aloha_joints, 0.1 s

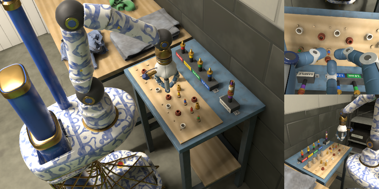R joints 25 -1 11 130 0 51 -78, 357 -73 159, 0 0 -100, 44 90 0, 15, tips 0 -19 144, 12 7 143, -12 7 143. Torso joints 498. Base. Camera 1 -877 1101, 19 65 -74, 89 -43 -14
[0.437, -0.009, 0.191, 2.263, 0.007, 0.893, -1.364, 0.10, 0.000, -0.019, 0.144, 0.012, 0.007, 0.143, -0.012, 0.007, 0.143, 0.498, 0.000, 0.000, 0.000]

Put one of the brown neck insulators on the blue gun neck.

[0.445, 0.035, 0.181, 2.276, -0.003, 0.835, -1.383, 0.21, 0.000, -0.023, 0.147, 0.020, 0.012, 0.147, -0.020, 0.012, 0.147, 0.498, 0.000, 0.000, 0.000]
